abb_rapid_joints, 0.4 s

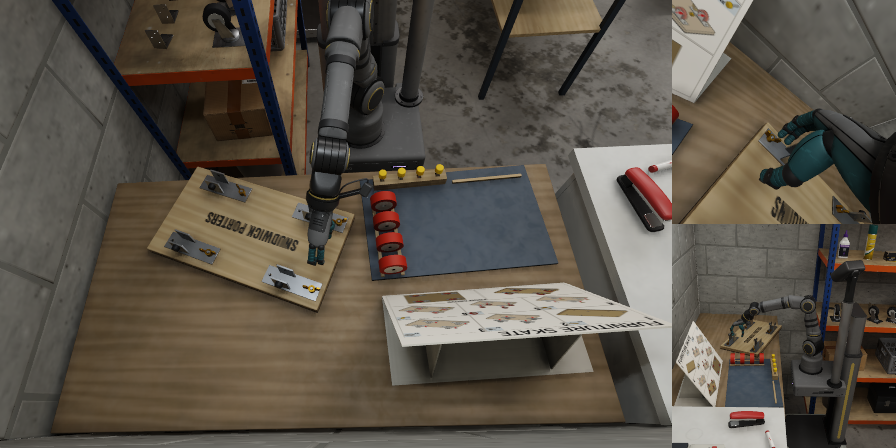R joints 43 6 33 102 -16 37 19, 520 -98 119, 0 -1 -100, 94 -35 0, 48, tips 13 9 105, 20 70 105, 5 70 105. Torso joints 409. Base. Camera 842 -33 890, -44 -4 -90, 1 100 -5
MoveAbsJ [42.9,6.1,33.5,102.3,-16.1,37.1,19.2], vmax, fine, tool0;
g_MoveTo 47.9;
Set_thumb [13.1,9.1,104.5];
Set_index [20.1,69.6,105.4];
Set_middle [5.2,69.5,105.1];
Set_torso [409.3];
Set_base [0.0,0.0,0.0];

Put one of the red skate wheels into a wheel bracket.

MoveAbsJ [37.3,8.3,44.5,101.7,-15.0,36.3,13.3], vmax, fine, tool0;
g_MoveTo 48.6;
Set_thumb [13.3,8.8,104.9];
Set_index [20.1,69.9,105.4];
Set_base [0.0,0.1,0.0];
